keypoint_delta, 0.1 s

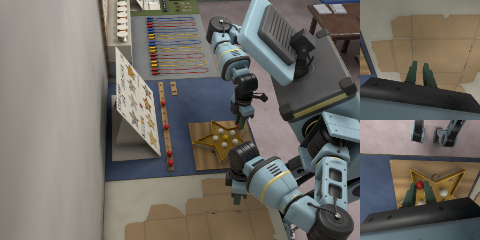R 263 1157 1263, -1 100 -1, 36 0 -93, 21. L 205 1110 849, 1 100 0, -13 0 -99, 16. Base. Camera 1222, 1 67 74, 100 -1 0

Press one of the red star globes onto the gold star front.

R499509500504500490496501511 L500500500 B500500500
